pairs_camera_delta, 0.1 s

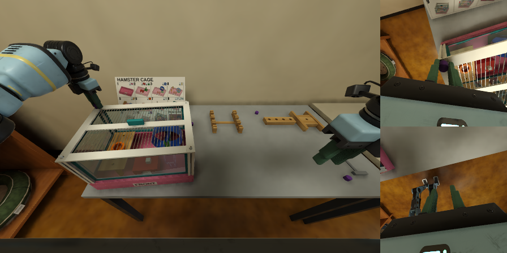R 331 77 302, 0 71 71, 100 0 0, 32. L -416 -97 567, 0 71 71, 90 30 -30, 22. Base. Head 0 45. Camera 1352, 0 -71 -71

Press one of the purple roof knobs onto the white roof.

R: position x=+0 y=+0 z=+0 | L: position x=+0 y=+0 z=+0 rotation rx=-0.1 ry=+0.0 rz=+0.0 grip=-22 | base forward=+0 left=+0 turn_left=+0.0 | head pan=-0.1 tilt=+0.0
